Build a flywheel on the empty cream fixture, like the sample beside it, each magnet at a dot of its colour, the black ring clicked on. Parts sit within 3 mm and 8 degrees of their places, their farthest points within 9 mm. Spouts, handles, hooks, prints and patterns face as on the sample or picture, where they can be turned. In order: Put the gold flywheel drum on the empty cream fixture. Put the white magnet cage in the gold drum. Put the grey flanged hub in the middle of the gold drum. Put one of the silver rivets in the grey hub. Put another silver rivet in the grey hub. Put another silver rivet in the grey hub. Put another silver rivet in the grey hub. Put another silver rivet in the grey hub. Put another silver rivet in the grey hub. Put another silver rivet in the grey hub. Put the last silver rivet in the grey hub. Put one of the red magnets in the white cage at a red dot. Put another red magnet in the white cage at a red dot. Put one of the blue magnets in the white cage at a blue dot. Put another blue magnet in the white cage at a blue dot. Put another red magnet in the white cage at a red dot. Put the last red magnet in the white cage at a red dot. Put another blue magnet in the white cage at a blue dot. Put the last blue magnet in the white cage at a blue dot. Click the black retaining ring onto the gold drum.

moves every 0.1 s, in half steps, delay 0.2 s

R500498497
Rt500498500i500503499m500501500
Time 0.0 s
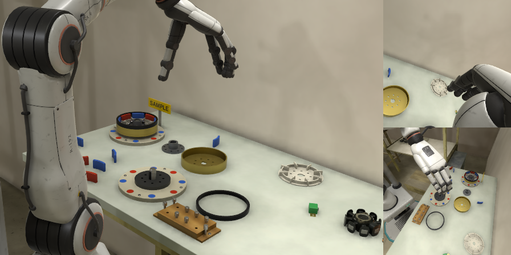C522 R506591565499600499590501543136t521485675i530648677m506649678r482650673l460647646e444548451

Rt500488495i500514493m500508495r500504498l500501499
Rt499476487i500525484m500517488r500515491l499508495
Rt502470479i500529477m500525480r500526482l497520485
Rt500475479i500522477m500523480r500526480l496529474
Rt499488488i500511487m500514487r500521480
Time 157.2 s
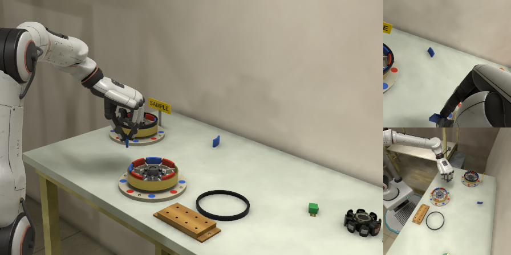C522 R464648596506600501599494513000t522554676i523577678m509562591r486558581l469559573e417562484

R587490429499516499500
R584498429499514499500r499502499
R585506430499514499500
R570520441499514499500
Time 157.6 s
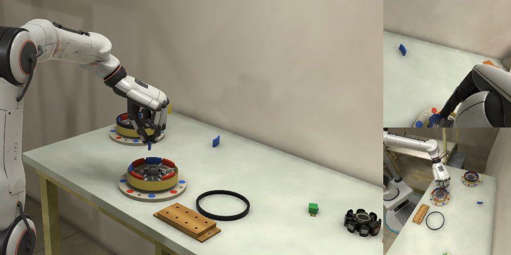C522 R480645583506600501600494504000t522554676i523577678m509564590r486560580l469560572e418561478

R548538460499510499500
R524542479
R509532489
R502514496
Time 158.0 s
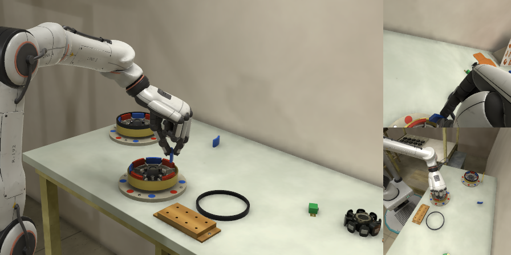C522 R494649571505600500600495495000t522554676i523577678m509564589r485561580l469560572e420560475

R500504497
hold
hold
hold
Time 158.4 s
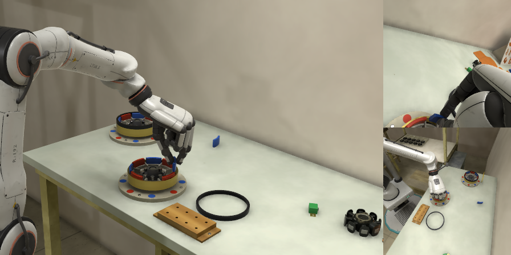C522 R496654570506600499600494494000t522554676i523577678m509564589r485561580l469560572e420561476

R499502499499500499500
R499504499499498496500
R500508497
R503508497
R503508497
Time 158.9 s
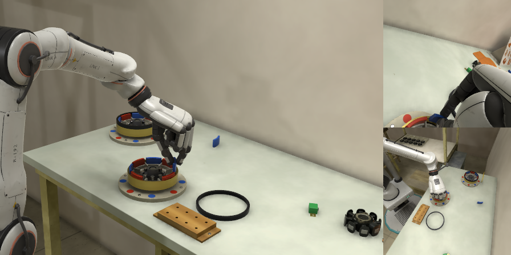C522 R496655570507600499600492495000t522554676i523577678m509564589r485561580l469560572e420561476

R500508497
R500508497
R500506497
R500506497
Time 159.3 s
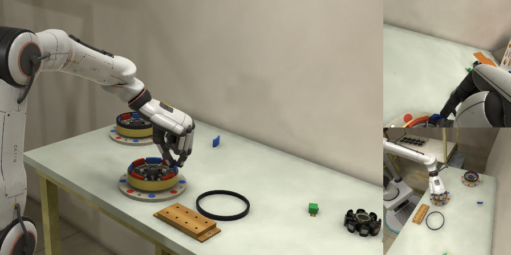C522 R496657570508600499600492495000t522554676i523577678m509564589r485561580l469560572e421561477

R500506497
hold
hold
hold
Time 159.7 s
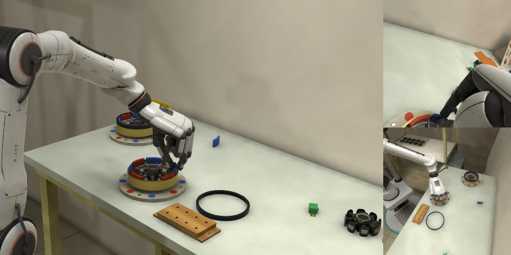C522 R496659570508600499600492495000t522554676i523577678m509564589r485561580l469560572e421561477

R499498499501498501500t501505498i501495498
Rt499500500i500499500
R500498497t500499500i500501500
Rt500499500i500502500
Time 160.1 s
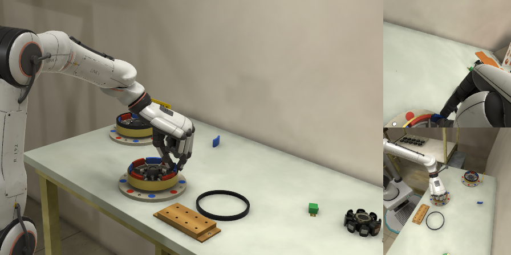C522 R496659570507600499600493496000t522554676i523577678m509564589r485561580l469560572e421561477

Rt501498500i500502500
R500496497t500498500i499503500
R500484497t500498500i499504500m500500501r500500501l500500501
R503470500t500498500i499505500m500501505r500500504l500500504
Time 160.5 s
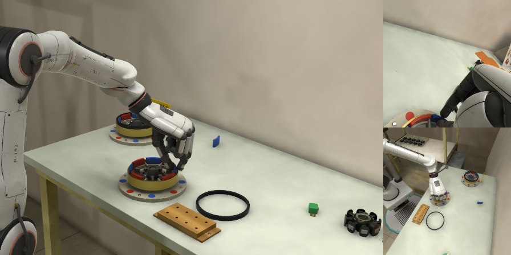C522 R496659570507600499600493496000t522551676i523579678m509564589r485561580l469560572e421561477

R509460516504504499500m500498509r500498505l501497507
R518460535510508499500t500498500m500495508r500497509l502496508
R528470558517512501500m499498508r500499506l501498506
R536480577523516501500m499500507r500501505l500500502
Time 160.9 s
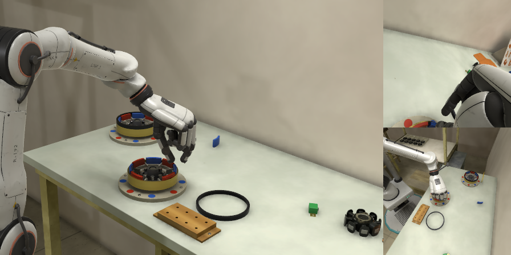C522 R497652573508600502600492494003t521549676i522584678m509563597r486559585l469557578e421561477

R541490586526518499500r500500503l500500503
R543496588526518496500
R540500587526518496500m500500501r500499502
R538498589527518495500r500499502l501500501
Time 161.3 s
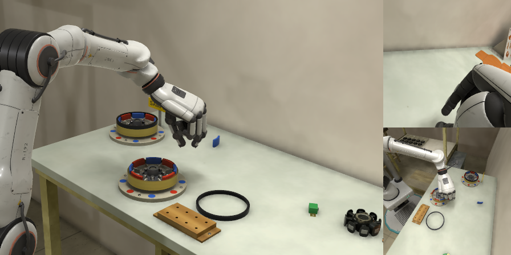C522 R506649591509598516598495481004t521548676i522585678m509562605r486559591l469556583e426564487

R538498589527520495500
R540500590527520492500r500499501
R538508589526518490500
R537514587526518490500
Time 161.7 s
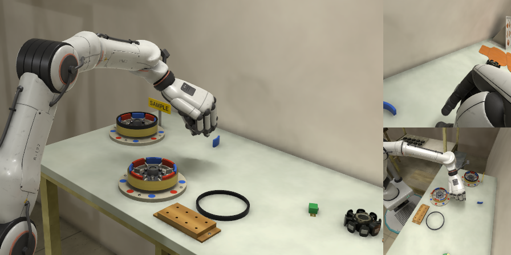C522 R515649611515594532594497465004t521548676i522585678m509562605r486557594l470556585e432572502

R536524586526518490500
R532536579523516490500
R523542560517512493500
R515540538513508494500
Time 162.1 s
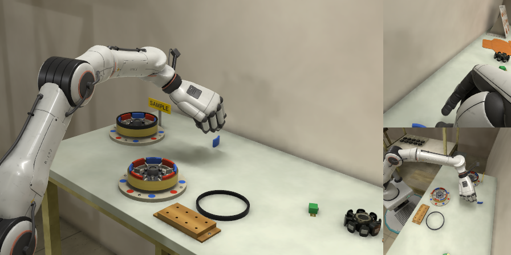C522 R524653631526586544588498452004t521548676i522585678m509562605r486557594l470556585e437585517

R507528517
R502518506503502497500
R500506500
hold
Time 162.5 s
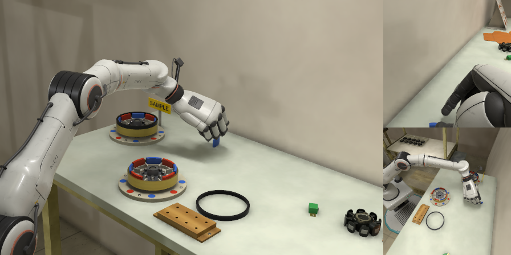C522 R527661639531582548585499447004t521548676i522585678m509562605r486557594l470556585e439595526

hold
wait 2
R501504501
R502510506
R504518507
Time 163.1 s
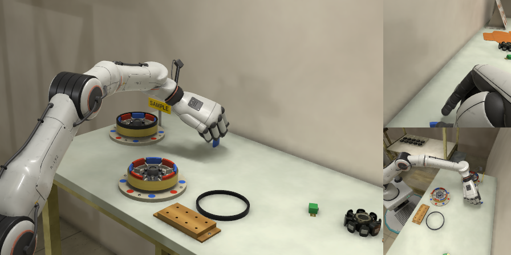C522 R527662639532582548585498447004t521548676i522585678m509562605r486557594l470556585e439596526

R504520507t500501501i500498501
R503520503t500503501i501496501
R500514500t500504500i501495500
R500506497t500505500
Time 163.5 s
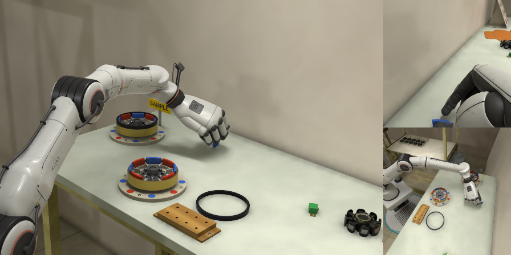C522 R528666641532582548585498447004t521548676i522584678m509562605r486557594l470556585e440599529

Rt500504499i500495499r500500499l500500499
Rt500501500i500499500r500501500l501500500
Rt500502499i500497499
Rt500507498i501493498m500500497r500500497l501500498
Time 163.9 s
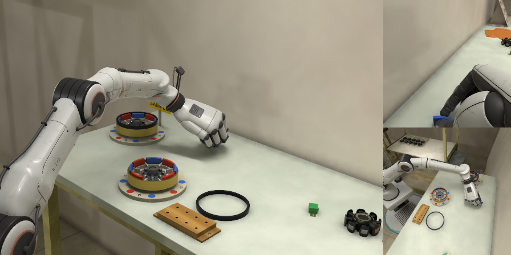C522 R528668641532582548585498447000t522553677i523579678m509562605r486557594l470556584e441600529

Rt501512496i502489496m500500495r500500496l501500496
Ri502489496r500500496
R499496499t501512496m500500495r500500496l501501496
R497488497t501511497m500500496r500500496l501501496
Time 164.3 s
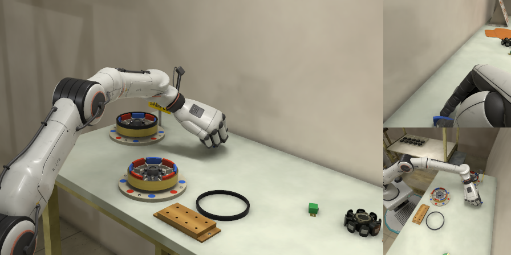C522 R528668641532582548585498447000t521554676i523577678m509562601r486557590l470556581e441600529

R497480497m500500496r500501496
R495464491m500500496r500501496l500500497
R490450482501504499500m500500496r500501496l500500497
R477438459501514499500m500500496r499501496l500501497
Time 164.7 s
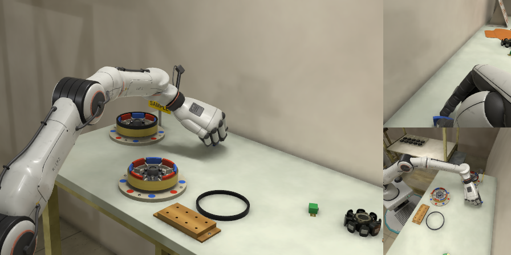C522 R528667641532582548585498447000t521554676i523577678m509562597r486557586l471557577e440599529

R464438438500522500500m500500496r499501497l500501497
R452446422500528500500
R447460413499534501500m500501497r500502498l500501499
R444474406499536501500
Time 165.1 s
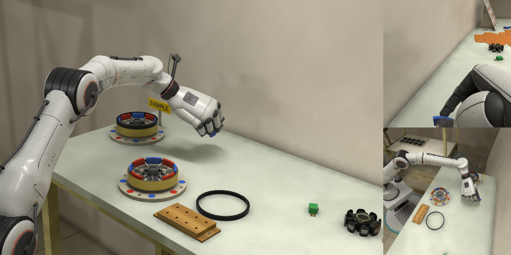C522 R524655633536581546580498440000t521554676i523577678m509562592r486558581l470558574e437591524

R444484406499536501500
R442492404499538501500
R444498406499538501500
R445500404499538501500
